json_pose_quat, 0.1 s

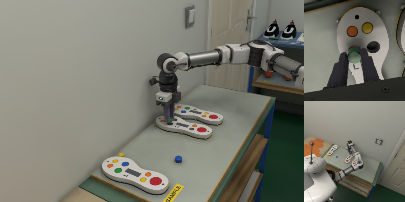R 712 285 69, 0 0 -100, 42 -91 0, 22. Base. Camera -97 833 623, 78 -45 -44, -53 -85 -5
{"arm": {"position": [0.712, 0.285, 0.069], "rotation": [0.001, 0.976, 0.216, -0.003], "gripper": 0.022}, "base": [0.000, 0.000, 0.000]}

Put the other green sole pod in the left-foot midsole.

{"arm": {"position": [0.711, 0.284, 0.058], "gripper": 0.012}}
